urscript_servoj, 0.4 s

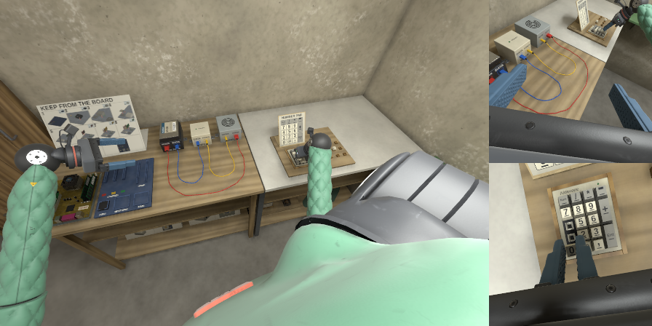R joints -4 4 46 114 16 -87 161, 501 -671 82, 45 -19 -88, -38 -92 0, 15. L joints 29 21 -25 105 -94 77 -49, 732 1 337, -1 -91 -42, -100 2 -1, 110. Torso joints 945. Base. Camera 123 -47 839, 51 -38 -77, -59 -81 0
servoj([-0.0692, 0.0723, 0.7947, 1.9920, 0.2804, -1.5097, 2.8165]) # right
rq_move(221) # right
servoj([0.4999, 0.3707, -0.4450, 1.8408, -1.6421, 1.3447, -0.8488]) # left
rq_move(0) # left
set_torso([0.945])
set_base([0.000, 0.000, 0.0000])

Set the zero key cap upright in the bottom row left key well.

servoj([-0.0195, 0.0122, 0.8478, 1.9624, 0.2399, -1.4933, 2.7280]) # right
rq_move(234) # right
servoj([0.5002, 0.3706, -0.4451, 1.8399, -1.6420, 1.3448, -0.8491]) # left
set_base([0.000, 0.000, -0.0001])
